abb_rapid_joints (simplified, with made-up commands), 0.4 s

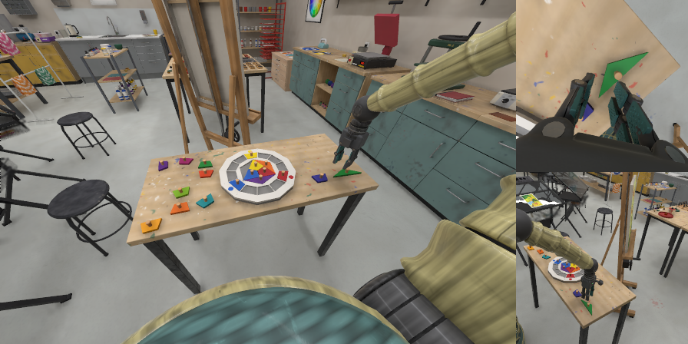R joints 170 40 -23 116 -45 -46 74, 536 -582 875, 0 1 -100, -96 -29 -1, 36. Torso joints 496. Base. Head -21 43. Camera 128 -29 1350, 68 -26 -68, -36 -93 0
MoveAbsJ [169.8,39.8,-22.7,116.0,-45.0,-45.6,73.9], v10, fine, tool0;
g_MoveTo 36.0;
Set_torso [495.9];
Set_base [0.0,0.0,0.0];
Set_head [-21.0,43.0];

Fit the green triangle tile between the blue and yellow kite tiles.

MoveAbsJ [167.1,37.5,-27.9,113.1,-39.1,-42.5,62.2], v150, fine, tool0;
Set_torso [494.7];
Set_base [-0.2,0.0,0.0];
Set_head [-20.9,43.0];
